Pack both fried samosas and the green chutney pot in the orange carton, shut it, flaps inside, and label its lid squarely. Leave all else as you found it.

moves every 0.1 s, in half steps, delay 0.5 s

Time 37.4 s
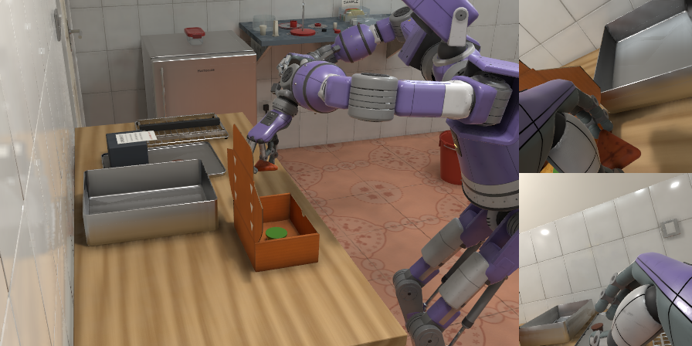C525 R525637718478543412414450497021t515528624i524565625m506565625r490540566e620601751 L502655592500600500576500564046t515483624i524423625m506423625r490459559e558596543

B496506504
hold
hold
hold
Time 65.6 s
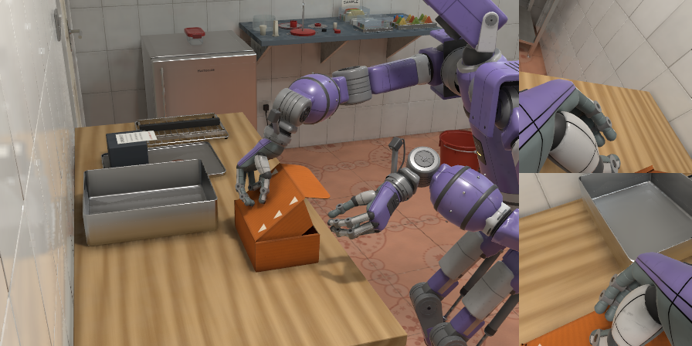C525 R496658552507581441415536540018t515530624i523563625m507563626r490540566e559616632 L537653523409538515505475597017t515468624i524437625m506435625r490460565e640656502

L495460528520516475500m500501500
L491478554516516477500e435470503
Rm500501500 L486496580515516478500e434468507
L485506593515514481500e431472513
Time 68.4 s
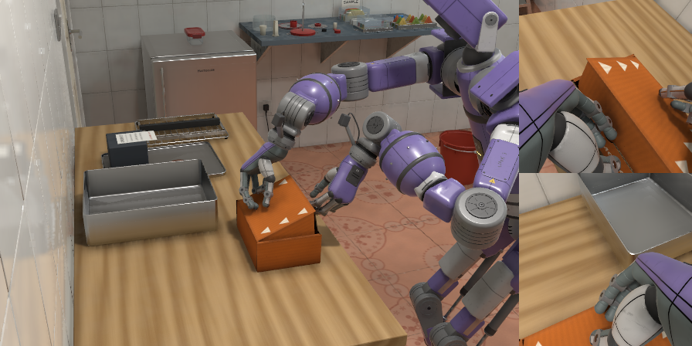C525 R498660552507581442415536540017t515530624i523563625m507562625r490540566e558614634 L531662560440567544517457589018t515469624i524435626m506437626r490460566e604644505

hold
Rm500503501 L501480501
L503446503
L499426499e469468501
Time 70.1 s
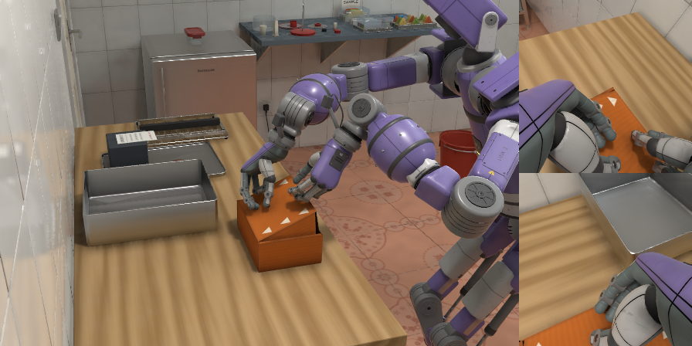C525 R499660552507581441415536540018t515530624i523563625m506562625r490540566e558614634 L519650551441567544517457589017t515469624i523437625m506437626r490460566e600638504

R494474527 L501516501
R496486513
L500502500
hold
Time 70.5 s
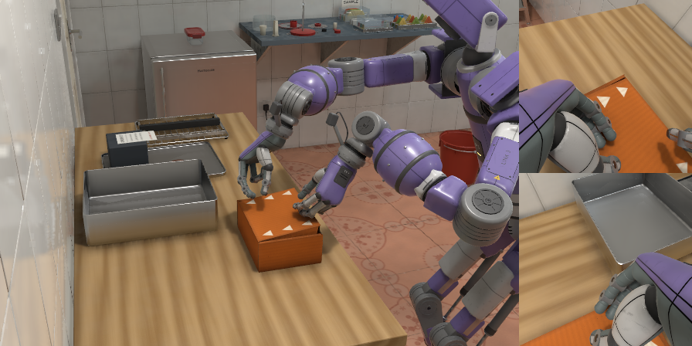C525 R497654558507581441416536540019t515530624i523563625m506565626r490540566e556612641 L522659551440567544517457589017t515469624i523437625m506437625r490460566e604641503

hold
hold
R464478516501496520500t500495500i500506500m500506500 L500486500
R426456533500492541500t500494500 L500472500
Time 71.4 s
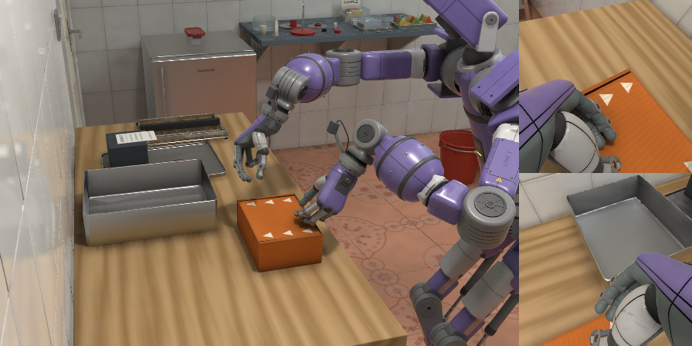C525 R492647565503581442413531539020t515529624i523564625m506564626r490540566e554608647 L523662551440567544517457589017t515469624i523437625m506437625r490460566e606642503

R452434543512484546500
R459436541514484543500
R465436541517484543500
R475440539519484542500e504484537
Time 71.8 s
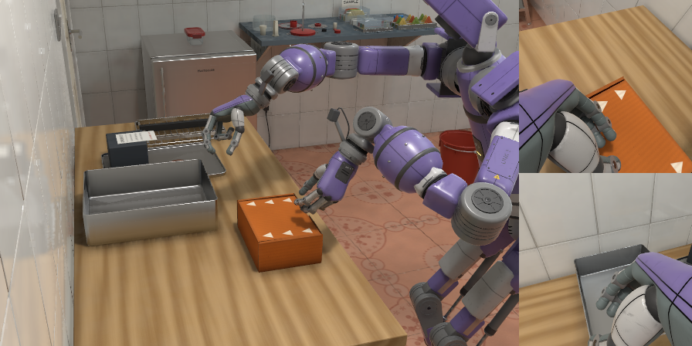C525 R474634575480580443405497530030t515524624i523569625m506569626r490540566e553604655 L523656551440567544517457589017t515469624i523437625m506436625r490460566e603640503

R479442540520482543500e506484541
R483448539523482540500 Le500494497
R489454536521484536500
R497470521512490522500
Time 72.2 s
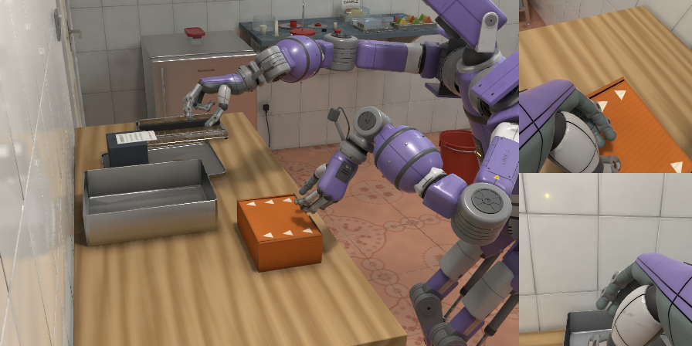C525 R463619584459574447409462516030t515524624i523569625m506569626r490540566e553602663 L523656551440567544517457589017t515469624i523437625m506436625r490460566e603640503

R499496507505496507500
hold
R499500499
L500498500
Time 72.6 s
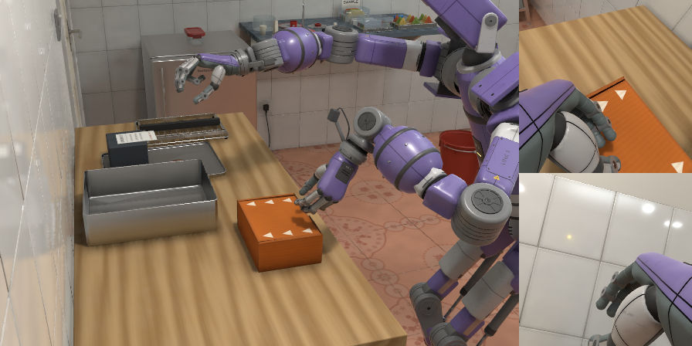C525 R457607593443567452425434496030t515524624i523569625m506569626r490540566e555598671 L523656551440567544517457589017t515469624i523437625m506436625r490460566e603640503

B500498502
L500500500 B501495507
B502491512
B503487517
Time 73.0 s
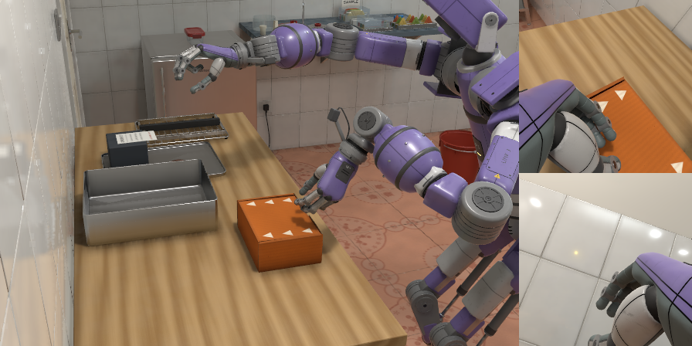C525 R456603596439564453433427489030t515524624i523569625m506569626r490540566e555598674 L523656551440567544517457589017t515469624i523437625m506436625r490460566e604639502

B504483522
B505480527
B505477530
B506474534
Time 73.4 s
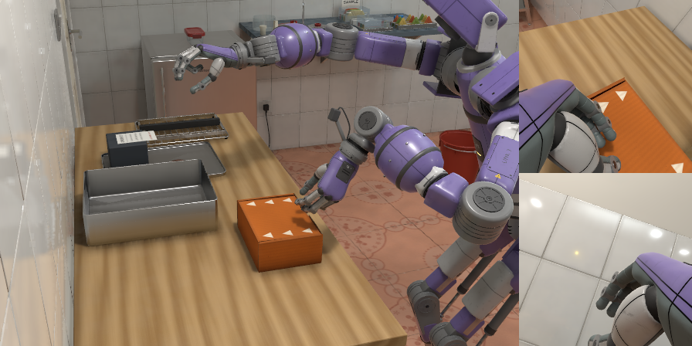C525 R456603595439564453433427488030t515524624i523569625m506569626r490540566e554598674 L523656551440567544516457589017t515469624i523437625m506436625r490460566e604639503

B506472538
B507469542
B508467544
B509466545
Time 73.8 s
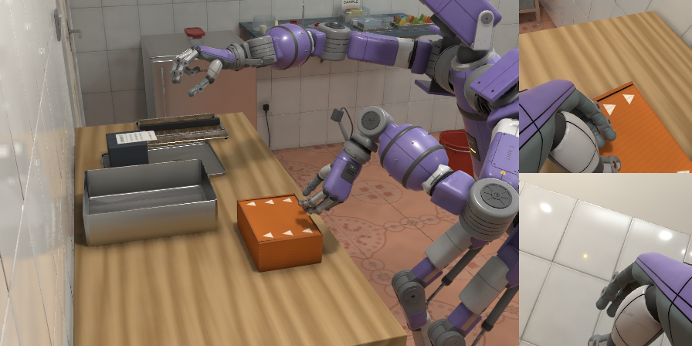C525 R456603589443564449433427484030t515524624i523569625m506569626r490540566e548598674 L525656550437567540511457590017t515469624i523437625m506436625r490460566e609639507

B509465547
B509464548
B509463550
B509462551
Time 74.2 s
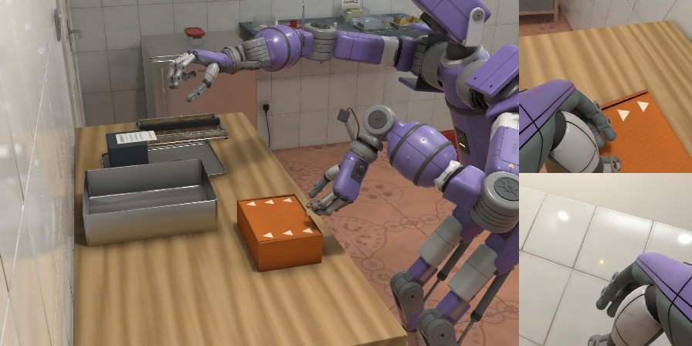C525 R456603579449564443436427476030t515524624i523569625m506569626r490540566e538598674 L529656547433567532500457590017t515469624i523437625m506436625r490460566e618639514

B509462551
B509462550
B509464548
B509465547
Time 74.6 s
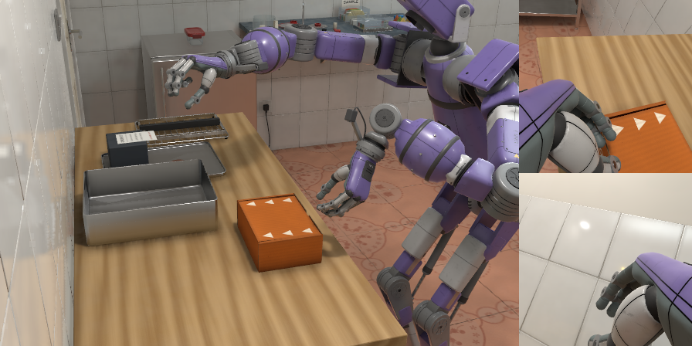C525 R457603566458564436440427467030t515524624i523569625m506569626r490540566e525598672 L534656545429567522488457589017t515469624i523437625m506436625r490460566e626639525

B508467545
B507469542
B507470540
B507473536
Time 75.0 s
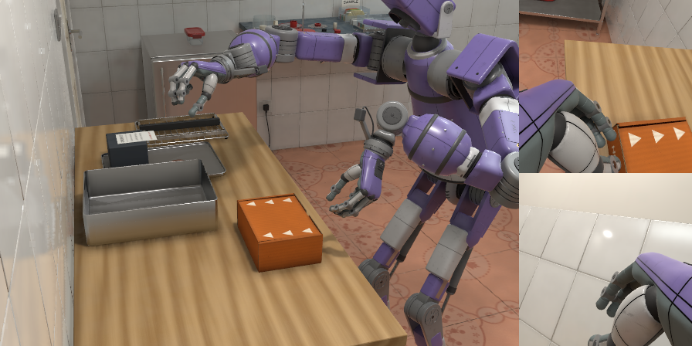C525 R460603553468564430445427458030t515524624i523569625m506569626r490540566e511598668 L540656544427567511474457586017t515469624i523437625m506436625r490460566e635639539

B506475533
B505478529
B504481525
B503485520
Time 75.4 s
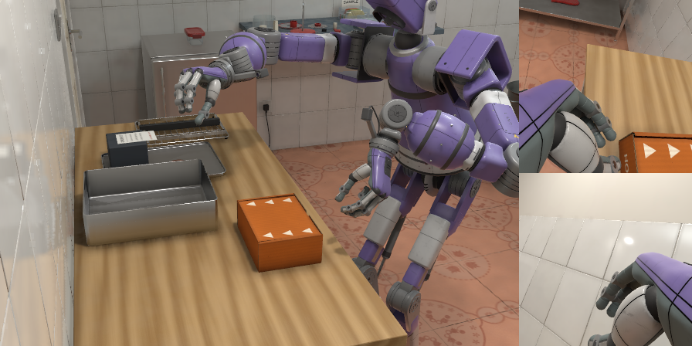C525 R466603541478564426452427451030t515524624i523569625m506569626r490540566e500598662 L546656544426567501462457582017t515469624i523437625m506436625r490460566e640639552

B502489515
B502493510
B501496505
hold
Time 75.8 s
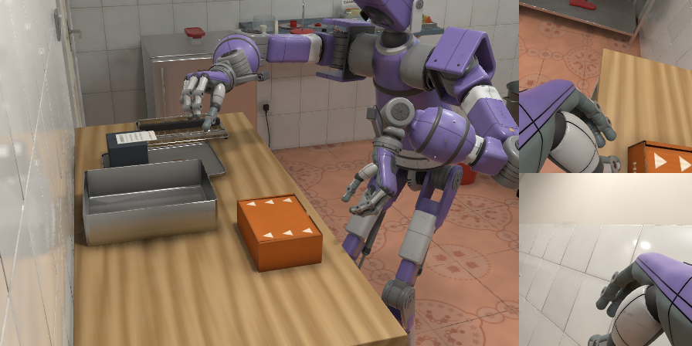C525 R470603533486564424457427447030t515524624i523569625m506569626r490540566e492598657 L549656544426567493454457578017t515469624i523437625m506436625r490460566e642639561

hold
hold
hold
hold
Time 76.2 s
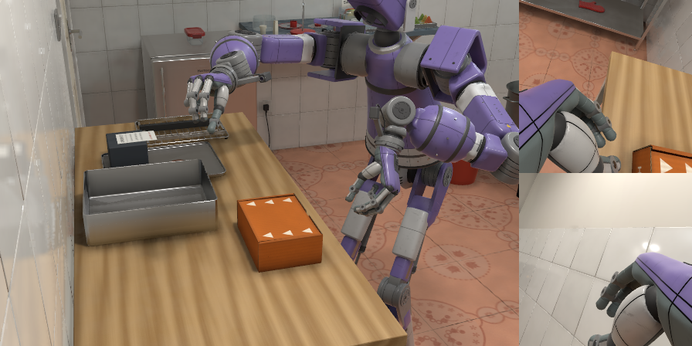C525 R473603529490564424460427445030t515524624i523569625m506569626r490540566e488598654 L551656544427567489450457575017t515469624i523437625m506436625r490460566e643639566

R488482513498492523500
R478466526495482544500
R476466532496480551500
R477472536498480552500
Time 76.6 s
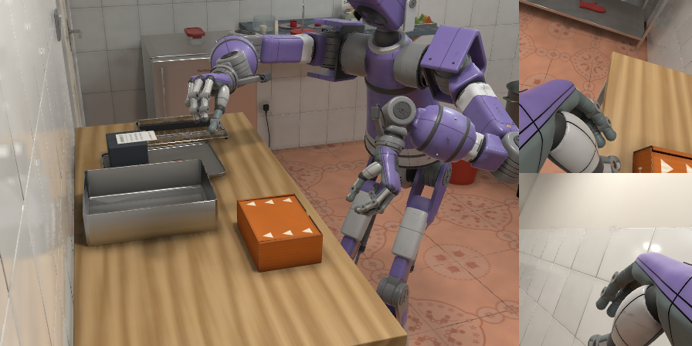C525 R473603529490564424460427444030t515524624i523569625m506569626r490540566e488598654 L552656544427567489450457575017t515469624i523437625m506436625r490460566e643639566

R482480538502480551500
R483488542505480551500
R483496545508478551500
R484506547509478549500
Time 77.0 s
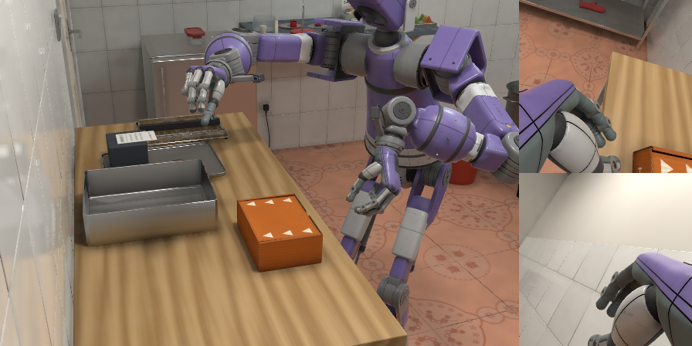C525 R470598532483559421481420444030t515524624i523569625m506569626r490540566e486597657 L551656544427567489450457575017t515469624i523437625m506436625r490460566e643639566

R482512552511480551500
R480518555515480549500
R478526559518480549500
R476534565520480549500
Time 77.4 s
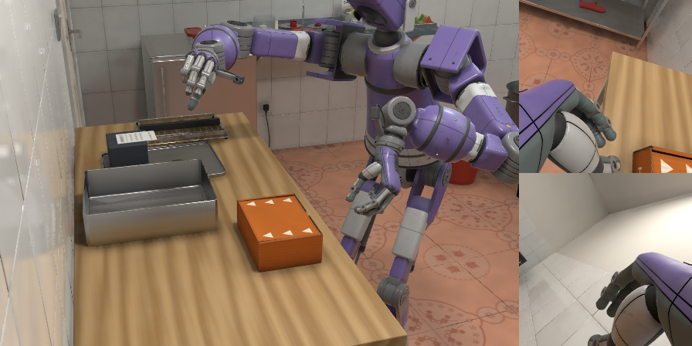C525 R465594541473552419522421442030t515524624i523569625m506569626r490540566e482594666 L551656544427567489450457575017t515469624i523437625m506436625r490460566e643639566

R474542569523480546500
R470544573524480544500
R466550581529480543500
R464556586531482543500
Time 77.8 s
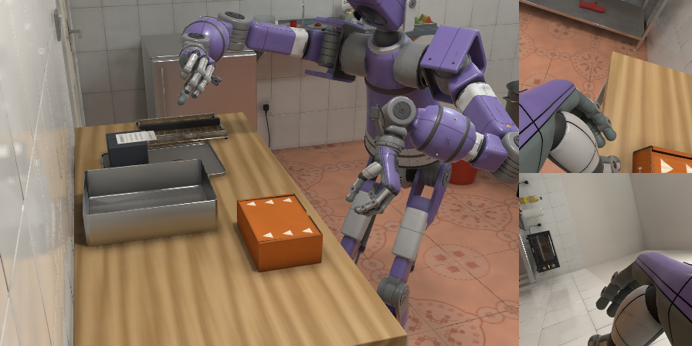C525 R461597553466548419558443442030t515524624i523569625m506569626r490540566e479590675 L551656544427567489450457575017t515469624i523437625m506436625r490460566e643639566

R463558591533482538500
R460556594534482534500
R459556598535484533500e498504544
R460556599537486528500e495518544
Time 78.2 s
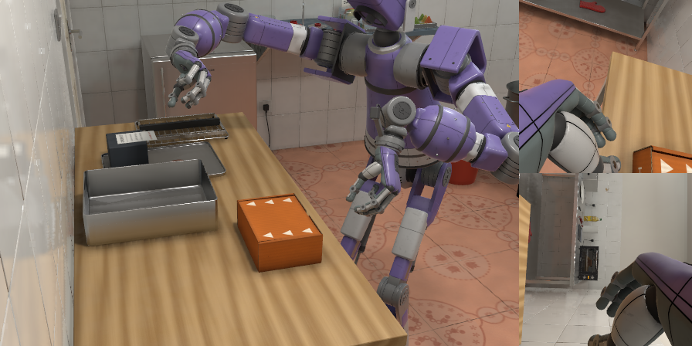C525 R454606569461549422581478446030t515524624i523569625m506569626r490540566e478586686 L551656544427567489450457575017t515469624i523437625m506436625r490460566e643639566

R463552599535486524500e495524541
R463550602536488523500e499514540
R465548603538488518500e502516540
R467542606536488517500e500514535
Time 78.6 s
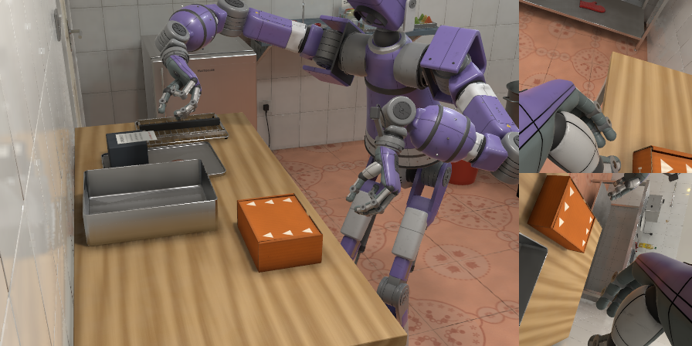C525 R446619590457555429589515458030t515524624i523569625m506569626r490540566e477584696 L551656544427567489450457575017t515469624i523437625m506436625r490460566e643639566

R469544607536490514500e501518537
R470540609537492513500e503518535
R475536610539492508500
R479532611537492507500e503516530
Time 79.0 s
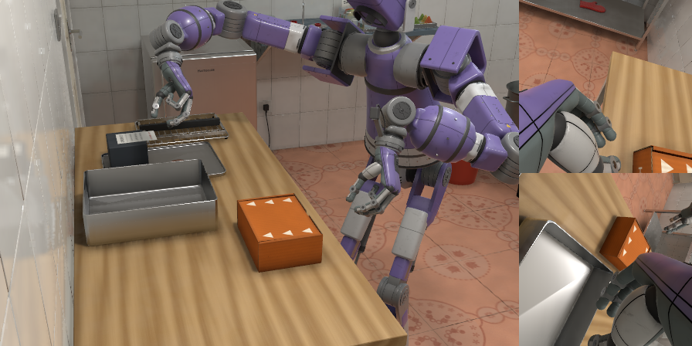C525 R437631613452564440587542475030t515524624i523569625m506569626r490540566e477588706 L551656544427567489450457575017t515469624i523437625m506436625r490460566e643639566

R482528611538494506500e506518532
R483528615538494503500
R489522612537494501500
R493520605535496500500
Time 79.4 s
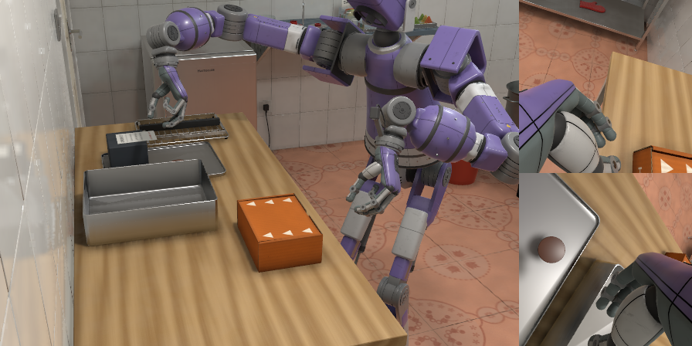C525 R430641638449573455584555495030t515524624i523569625m506569626r490540566e477592715 L551656544427567489450457575017t515469624i523437625m506436625r490460566e643639566

R497512565523500499500
hold
hold
R500498497500500500500
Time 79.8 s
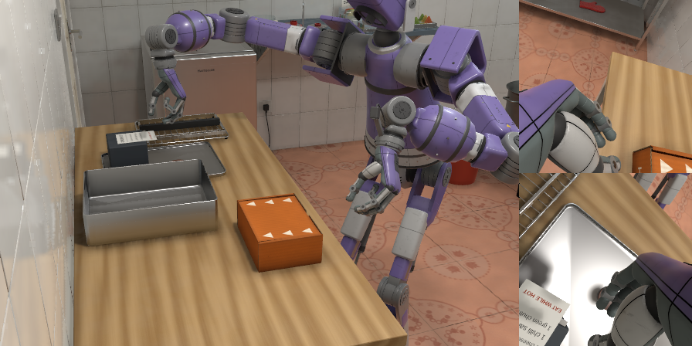C525 R426648664449582474581556516030t515524624i523569625m506569626r490540566e478596722 L551656544427567489450457575017t515469624i523437625m506436625r490460566e643639566

R499504499
R487532496
R479562494500498500500
R473574491
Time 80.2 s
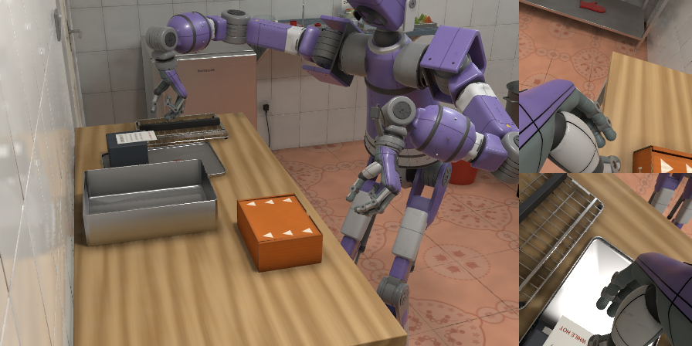C525 R426650676449585485581553524030t515524624i523569625m506569626r490540566e480598727 L551656544427567489450457575017t515469624i523437625m506436625r490460566e643639566

R476566491
R486538495
R496512499
hold
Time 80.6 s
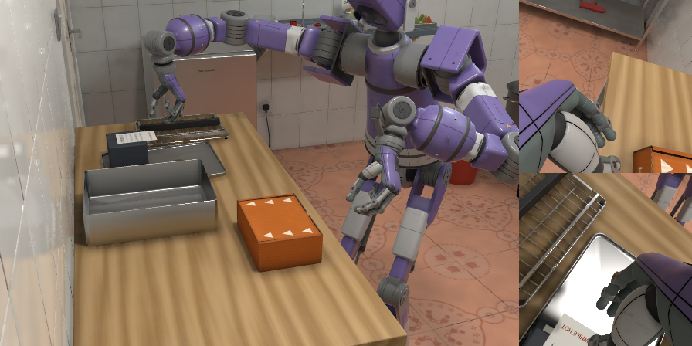C525 R424655675449585485581553524030t515524624i523569625m506569626r490540566e479598725 L552656544427567489450457575017t515469624i523437625m506436625r490460566e643639566

hold
hold
hold
R483500495
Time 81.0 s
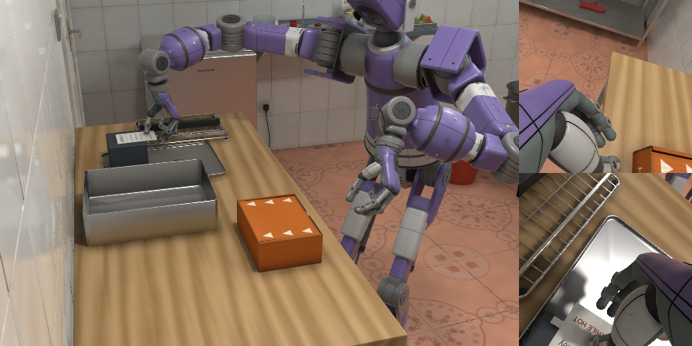C525 R420666674450585485581553525030t515524624i523569625m506569626r490540566e477601720 L551656544427567489450457575017t515469624i523437625m506436625r490460566e643639566

R467500491t500503500i500497500m500497500
R473498491t500505500i500495500m500494500
R488494495t500505500i500495500
R500492500t500505500i500495500m500494500
R504492501t500504500i500495500
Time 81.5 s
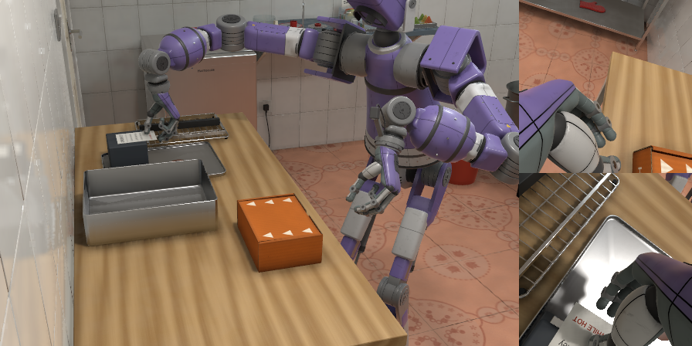C525 R420666674449585484581553525030t515524624i523569625m506569626r490540566e477601720 L551656544427567489450457575017t515469624i523437625m506436625r490460566e643639566

R506494503t500504500
R506494503t500504499i500497499m500497499r500500499
R506496503t500501500i500497500m500497500r500500501
R509500502t500504500i500495500m500495500
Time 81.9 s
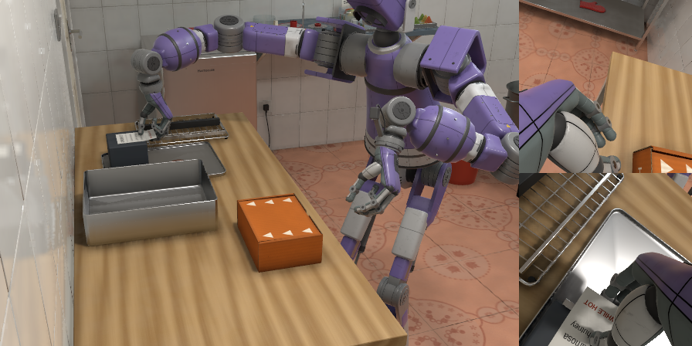C525 R415665673450585484581553525020t515529624i523565626m506564626r490540566e476600715 L551656544427567489450457575017t515469624i523437625m506436625r490460566e643639566

R509500502m500495500r500500501
R504500501t500504500i500495500m500494500
Rt500504500i500495500m500494500
Rt500504500i500495500
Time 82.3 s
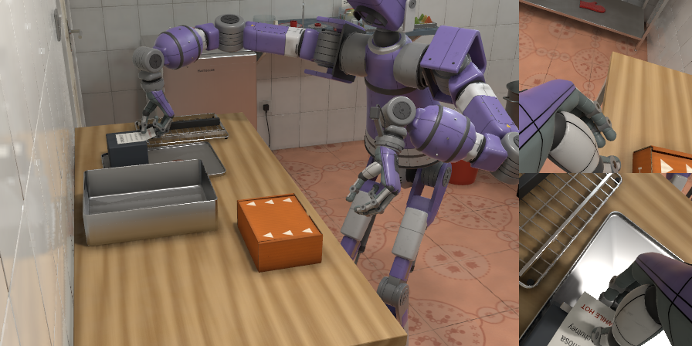C525 R416664673449585484581553525011t515534624i523560625m506560625r490540565e476600716 L551656544427567489450457575017t515469624i523437625m506436625r490460566e643639566

Rt500501499i500499499m500499499
Rt500504498i499498498m500499498r500500498
R500502500i499499499r500500497
Rt501506499i500498500m500497499r500500497
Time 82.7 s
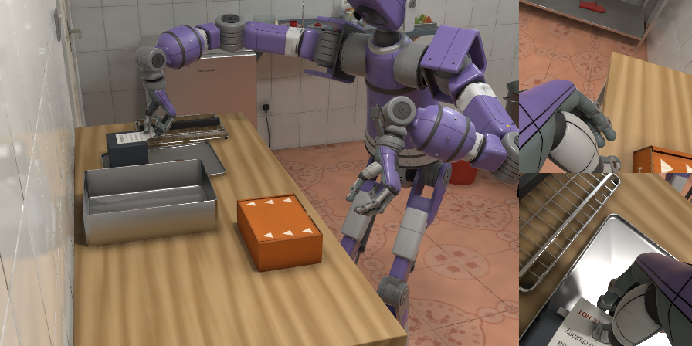C525 R417664673449585484581553525002t515537624i524555626m506554626r490540567e476600718 L551656544427567489450457575017t515469624i523437625m506436625r490460566e643639566

Rr500500497
Rt500505499
Rr500501498
R501500501
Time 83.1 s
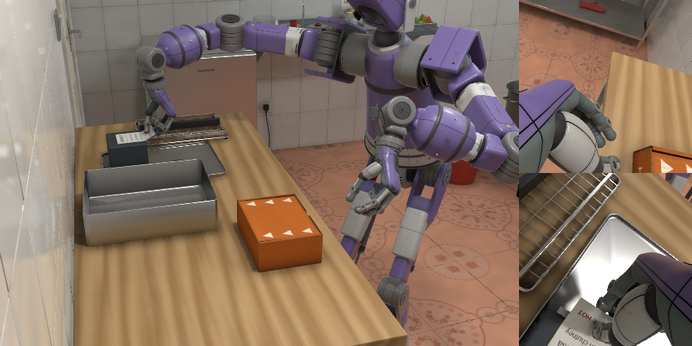C525 R417664673449585484581553525000t515537624i523552625m506552625r490540566e476600718 L551656544427567489450457575017t515469624i523437625m506436625r490460566e643639566

hold
hold
R494480497 L499504504493514496500t500507500i500494500m500494500
R483456495 L498506509484526494500
R476436491 L499508510481530491500
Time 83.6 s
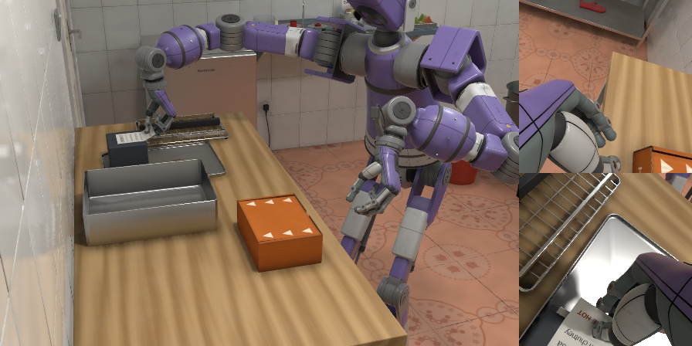C525 R417664673449585484581553525000t515538624i524552626m506551625r490541562e476600718 L551656544427567489450457575017t515469624i523437625m506436625r490460566e643639566

R468422490 L499508513481532491500
R467414489 L498508511481532491500
R474418484500498500500 L499508510483532492500
R504436460497488503500 L496508510483532492500
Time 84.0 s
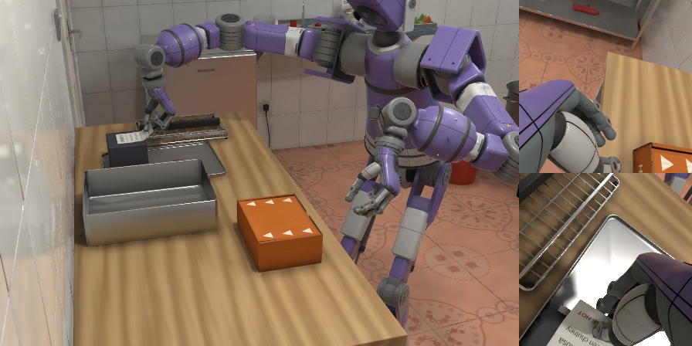C525 R416661673449585484581553525000t515538624i524551625m506551625r490541561e476600717 L551656545427568492454461580023t515472624i523434625m506434625r490460566e644639566

R537466439496478504500 L496508510483532492500
R557486430495472506500 L498508511481532491500
R566498425493470505500 L498508511481532491500
R568504426493470502500e503492511 L498508511483532492500e520484502
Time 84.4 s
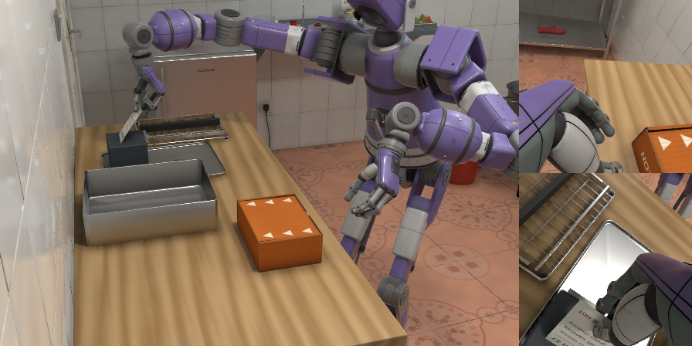C525 R410643671450585484581553525000t515539624i524552625m506551625r490541561e475594709 L551658548431573499473476593030t515476624i523431625m506430625r490460566e649638567

R569504425493470502500t501504499r500500499 L498508511483532492500e520482502
R569504425493470502500 L498508511483532492500
R568504424492470503500 L496508513480532492500
R566504425492470503500 L496508510480530492500
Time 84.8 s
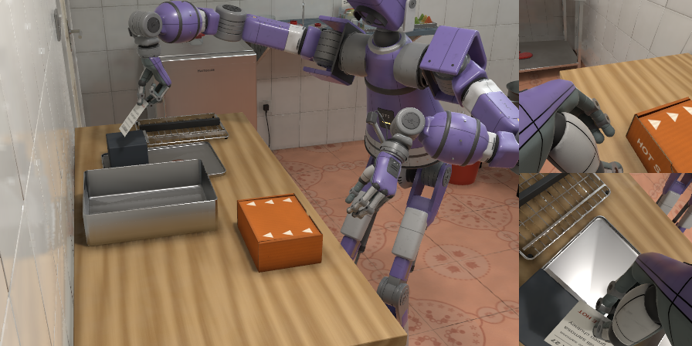C525 R418637657451583473574556537000t515539624i524552625m506551625r490541561e476591707 L550660550437577504496491600030t515476624i523431625m506430625r490460566e653636568

R566502425493470502500 L496508510483530492500
R566504425494470503500 L498508511484532491500
R566504425493470505500e500492465 L498508511483532492500
R565502427492470503500e503486462 L496508513483530492500
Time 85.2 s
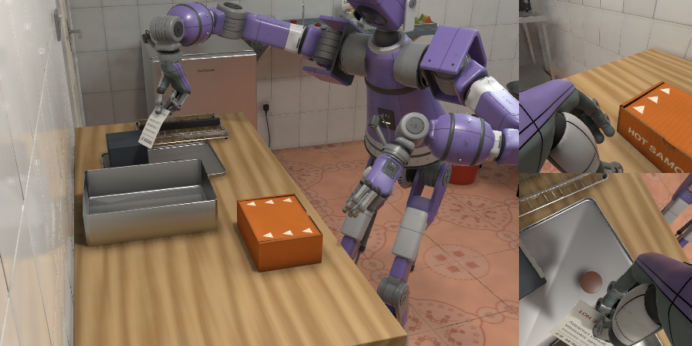C525 R434637640457580458563560549000t515539624i524552625m506551625r490541560e476589708 L550662553443582508520504598030t515476624i523431625m506430625r490460566e657633569

R565502427493470502500 L496508513483530492500
R565504427493470502500 L496508513483532492500
R566504425492470503500 L496508513481532491500
R565504424493470505500 L498508511481532491500
